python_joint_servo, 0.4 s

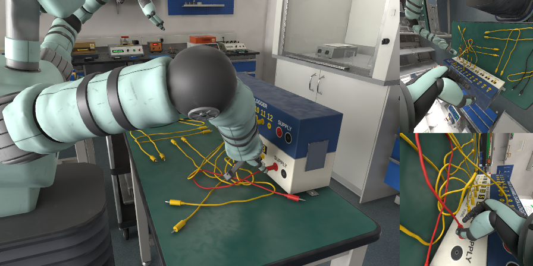R joints 114 61 -123 104 -6 -11 70, 613 -132 58, 65 -4 -76, 12 99 5, 9, tips 13 24 104, 13 54 105, 5 37 62. L joints 144 103 -91 102 151 -100 -45, 462 349 402, 64 28 -71, 0 93 37, 8, tips 12 -25 104, 13 -54 105, 6 -37 63. Torso joints 177. Base. Camera 218 -733 458, 31 87 -39, 94 -34 -1
right.servo_j([1.995, 1.064, -2.141, 1.811, -0.097, -0.189, 1.214])
right.gripper.move(0.009)
right.move_thumb(0.013, 0.024, 0.104)
right.move_index(0.013, 0.054, 0.105)
right.move_middle(0.005, 0.037, 0.062)
left.servo_j([2.518, 1.800, -1.593, 1.787, 2.636, -1.742, -0.783])
left.gripper.move(0.008)
left.move_thumb(0.012, -0.025, 0.104)
left.move_index(0.013, -0.054, 0.105)
left.move_middle(0.006, -0.037, 0.063)
torso.move(0.177)
base.move(0.000, 0.000, 0.000)

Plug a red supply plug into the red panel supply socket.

right.servo_j([2.033, 1.084, -2.160, 1.845, -0.080, -0.194, 1.213])
right.gripper.move(0.008)
left.move_thumb(0.012, -0.024, 0.105)
left.move_middle(0.005, -0.037, 0.062)
